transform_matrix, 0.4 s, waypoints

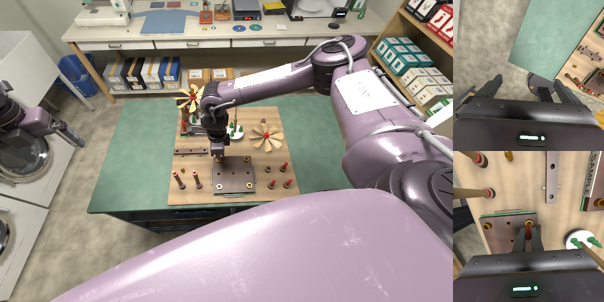R 471 -141 107, 0 1 -100, 94 -35 0, 12. L 532 294 322, 0 0 -100, 0 -100 0, 110. Base. Head -23 59. Camera 120 -26 734, 48 -21 -86, -39 -92 0
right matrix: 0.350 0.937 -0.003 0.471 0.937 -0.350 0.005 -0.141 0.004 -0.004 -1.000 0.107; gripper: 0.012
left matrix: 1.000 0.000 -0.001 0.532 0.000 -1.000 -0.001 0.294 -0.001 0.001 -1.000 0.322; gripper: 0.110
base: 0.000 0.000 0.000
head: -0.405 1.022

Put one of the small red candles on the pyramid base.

right matrix: 0.349 0.937 -0.003 0.473 0.937 -0.349 0.006 -0.142 0.005 -0.005 -1.000 0.098; gripper: 0.008
head: -0.402 1.022
